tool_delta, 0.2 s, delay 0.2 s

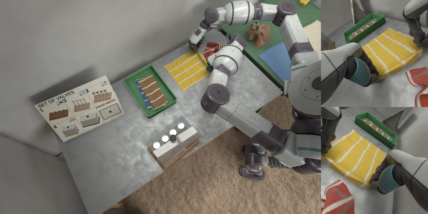R 174 1217 1011, 0 100 0, -84 0 -55, 0, tips 20 48 154, 30 59 154, 6 61 154. L 269 1217 852, -4 100 9, 92 0 38, 0, tips 20 -47 154, 28 -65 156, 5 -61 154. Base. Camera 1268, -6 91 42, 100 6 0

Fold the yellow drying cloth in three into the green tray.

R500497502500500500501t505532486i499482492m500492496 L500503503499499500501t505465485i501524490m501508496 B500500500
